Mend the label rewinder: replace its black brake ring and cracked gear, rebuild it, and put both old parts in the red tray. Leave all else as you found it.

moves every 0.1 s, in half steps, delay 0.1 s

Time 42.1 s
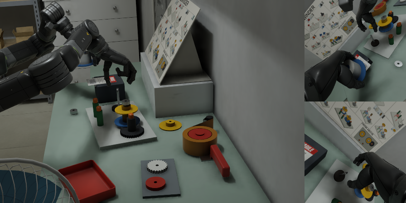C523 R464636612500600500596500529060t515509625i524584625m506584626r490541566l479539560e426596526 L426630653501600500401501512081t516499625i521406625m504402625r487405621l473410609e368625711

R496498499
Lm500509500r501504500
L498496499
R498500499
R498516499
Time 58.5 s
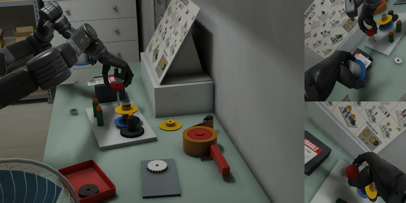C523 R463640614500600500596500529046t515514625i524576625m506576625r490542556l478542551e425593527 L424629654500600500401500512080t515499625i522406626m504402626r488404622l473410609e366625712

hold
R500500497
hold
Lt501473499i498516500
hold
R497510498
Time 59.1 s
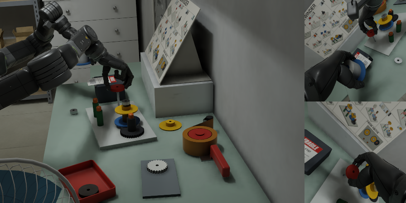C523 R463641614500600500596500529046t515514625i524576625m506576625r490542556l478542551e425594527 L424629654500600500401500512080t516499625i521406625m504402626r488405622l473410609e366625712

R497534498
R498558499
R500574497e512530501
R498570499
R497558498
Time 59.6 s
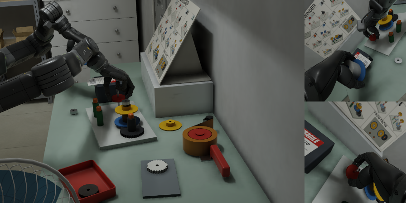C523 R463653614500600500596500529046t515514625i524576625m506576625r490542556l478542551e427598527 L424629654500600500401500512080t516499625i521406625m504402625r488405622l473410609e366625712

R497544498
R498522496
R497506498t500508499i499496499m500496499
R498498499t500499500i500499500m500499500
R498496499i500501500m500501500 Lt499473499m502508500r500505501
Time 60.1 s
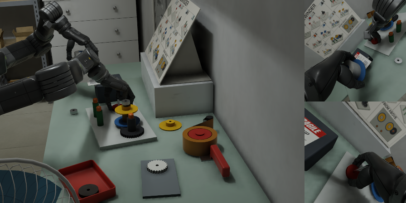C523 R462661614500600500596500529047t515514625i524576625m506576625r490542556l478542551e428603527 L424629654500600500401500512080t516499625i521406625m504402625r488405622l473410609e365625712

R498494499t500499500i500502500m500502500
R497482498t500499500i500503500m500503500
R497462498t500498500i500503500m500503500
R500440497t500495500i500507500m500506500r500500503l501498502e490470500 Lr501503500
R500424497t500497500r500499503l500499503
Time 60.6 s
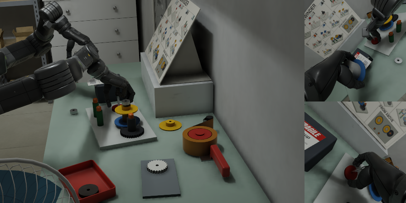C523 R462656614500600500596500529053t515511625i524579625m506580625r490542556l478542551e428601527 L424629654500600500401500512080t516499625i521406625m505402625r487405622l473410609e365625712

R498416499i499504500r500498507l501498506
R497420498r500500504l500499504
R508434486t500506500i499494500m500495500r500499507l501499506 L507498488
R526452467t500511500i500490500m500495500 L525500469
R549470444i500495500m500495500e497500465 L543504445
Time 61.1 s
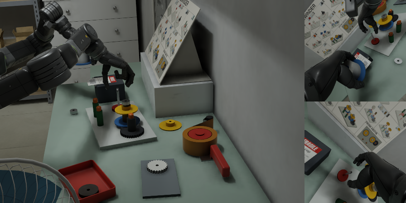C523 R464638612500600500596500529055t515511625i523581626m506582625r490541564l478539558e425594527 L425630653500600500401500512080t515499625i521406625m505402625r487404622l473410609e366625712

R565484427t500504500i500495500m500495500e497506452 L562508424500498500500
R571492419t500499500i500499500m500498500 L571510413
R573492417t500503500i500496500m500498500r500500499l500500499 L573510410
R570500418t500501500i500499500m500498500 L573510410501498498500
R570508420t500504500i500497500 L573510410500496497500e568488424
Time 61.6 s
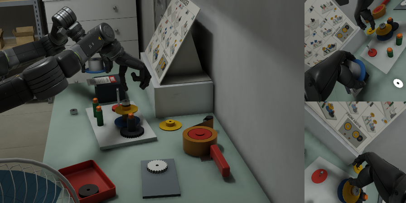C523 R481635594500600500596500529042t515519625i524574626m506577625r490540566l479539560e424596516 L442633634499600500401499511080t515499625i521406625m505402625r487404622l473410609e384624699

R570526430t500500499i500501500 L572512412
R571546449i500501500r500500501 L570514415498498499500
R572558470t500499500i500501500e516534515 L560518427500498500500
R575560492 L544526448m500508500r501504500
R566550506 L524522473500498497500
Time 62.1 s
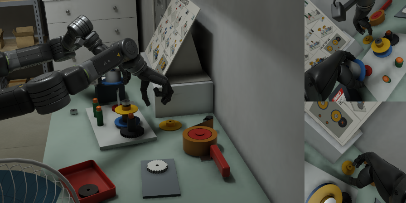C523 R500645581499600500596501529040t515519624i524575626m506575625r490540566l478539559e426604511 L459637613499600500400499509080t515499625i521406625m505402625r487404622l473410609e400622679

R550538511 L507512491
R529520508
R512508504
hold
hold
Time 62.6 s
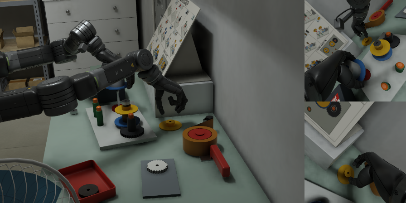C523 R509653582500600500596500529040t515519625i524575626m506575625r490540566l478539559e429610519 L461640611500600500400500508080t515499625i521406625m504402625r488404622l473410609e401624676

hold
hold
R496496502
R496496505
hold
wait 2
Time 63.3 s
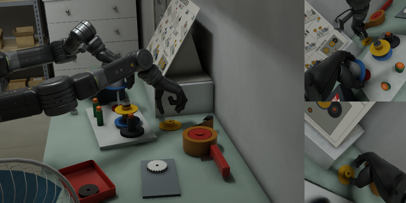C523 R509653583500600500596500529040t515519625i524575626m506575625r490540566l478539559e429610519 L462640611500600500400500508080t515499625i521406625m504402625r488404622l473410609e401624676

R496520499 L498500499
R496542499 L498504499
R497552498 L498508499
R498544499t500503500i500497500m500498500 L498508499
R497526500t500505500i500494500m500495500 L497508500
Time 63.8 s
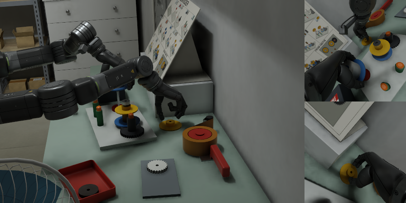C523 R509660582500600500596500529040t515519625i524575626m506575625r490540566l478539559e430613518 L462641611500600500400500508080t515499625i521406625m504402625r488404622l473410609e401624676

R496514502t500505500 L497506500
Rt500505500i500494500m500495500
Rt500504500i500494500m500495500
Rt500504500i500494500m500495500
Rt500499500i500499500m500495500
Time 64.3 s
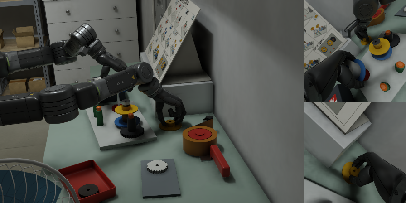C523 R509664583500600500596500529027t515525625i524567626m506568625r490540566l478539559e430615518 L462643611500600500400500508080t515499625i521406625m504402625r488404622l473410609e401625676

Rt500503499i500497499m500499500
Rt501510498i499495499m500498499r500500498
Rt501516496i499493498m500496498r500500497l501500497
Rt501512497i499495498m500496498
Rt501512497i499493498m500495498r500500497
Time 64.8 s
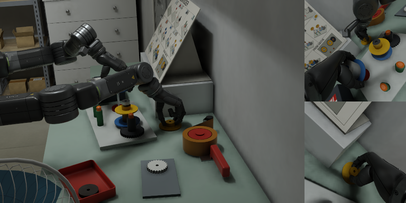C523 R509664583500600500596500529024t515526624i524565626m506566625r490540565l479539558e430615518 L462643611500600500400500508080t515499625i521406625m504402625r488404622l473410609e401625676

Rr500500497l501500498 L497510500
Rl500500498 L497530500
Rr500500497l500500498 L499552502
Rt501512497m500494498l500500498 L499560502e494532511
Rr500501497l500501498e499496507 L497558500e493530512
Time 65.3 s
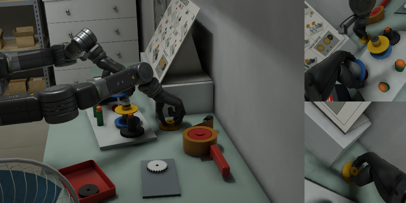C523 R509664583500600500596500529024t515527624i524565626m506566625r490540561l479540555e430615518 L462649611500600500400500508080t515499625i521406625m504402625r488405622l473410609e401629677

Rt501513497l500501498 L497552500
Ri499492498r500501498l500501498 L497538500
Rr500501498 L497522500
Rt502514497l500501499 L499506502t500486501i500508501m500504500r501502500l500499500
Lt500501500i500501500m500501500r500501500l500499500
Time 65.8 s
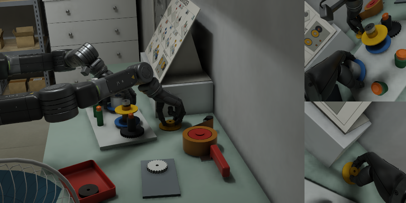C523 R509664583500600500596500529023t515527624i524564626m506566625r490541557l478541552e430614518 L462660611500600500400500508080t515499625i521406625m504402625r488405622l473410609e400635679

Rm500494498r500502499 L497494500i500499500m500499500r500499500
Rt502515496m500493498 L497492500t500501500i500498500m500498500r500498500l500499500
R498492499 L497482500t500501500i500498500m500497500r500497500l500497499
R498480499 L497468500t500502500i500497500m500497500r500497500
R491462498 L498448499t500508499i500492500m500494500r500492500l500490495
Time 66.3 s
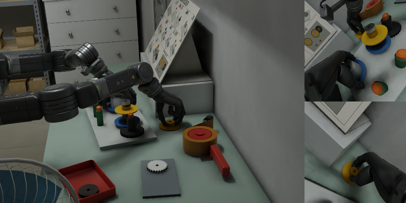C523 R509664582500600500596500529023t515527624i524565626m507566625r490543556l478542551e430614518 L462660611500600500400500508086t515503624i521403625m504400625r488403622l473408608e400635679

R480446497 L498428499t500509499i500491499
R461434492 L497418500r500494500l499492496
R440426489 L497418500l499493497
R431426491e480454461 L487430510500502500500
R432430500 L472446529500508500500l499496498
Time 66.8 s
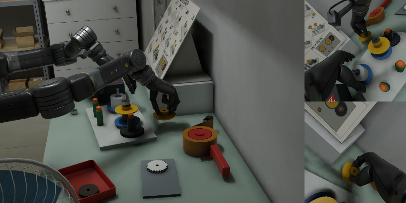C523 R502651581501600500596499529023t515527624i524565626m507566625r490543556l478542551e428608513 L462643611500600500400500508096t515512623i521394624m504394625r488394622l473399604e401626676

R434434522 L452462554500514500500e468488556
R435440548 L438476573500518500500
R432454566 L429482581500518500500
R431470575e496466540 L424486583499518502500
R428486576t503515496m499493497 L423484582499520502500
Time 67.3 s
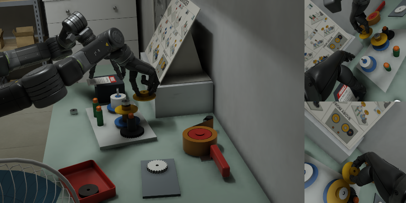C523 R486636588501600500596499529023t515527624i524565626m507566625r490543556l478542551e424598511 L450634624501600500402501519096t515512623i521394624m504394625r488393622l472395602e393623690

R425492576 L424484580500520500500
R428502573 L425486579502520501500
R432502571 L431486575502518501500
R443506560 L438488566500516503500
R455512544 L452490551500512503500
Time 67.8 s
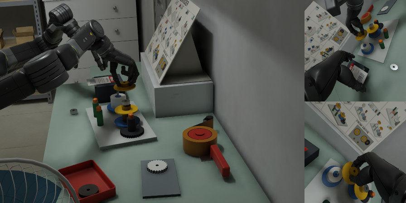C523 R468635607500600500596500529023t516527624i524565626m506566625r490543556l478542551e424593523 L431631644501600500407501536096t515512623i521394624m504394625r488393622l472395602e374627708

R473512525e500498523 L468492531500508503500
R488508509e499496512
R498500499502500501500
hold
L498498499
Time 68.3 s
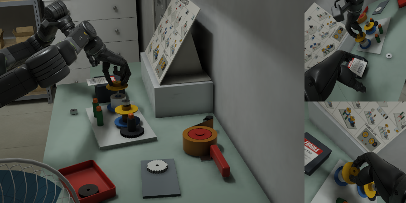C523 R462637614500600500596500529023t516527624i524565626m506566625r490543556l478542551e424592528 L425629652500600500409500541096t515512623i521394624m504394625r488393622l472395602e366628712

hold
hold
R498498496
hold
hold
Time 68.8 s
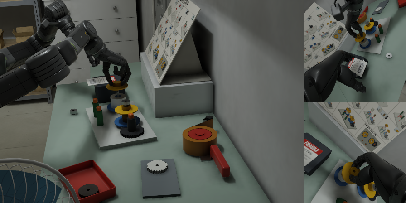C523 R462637614500600500596500529023t516527624i524565626m506566625r490543556l478542551e424592527 L425629652499600500409500541096t515512623i521394624m504394625r488393622l472395602e366628712

hold
R497500498
R498504499t501515496i498491498
R500506497
R500508497
R498506496
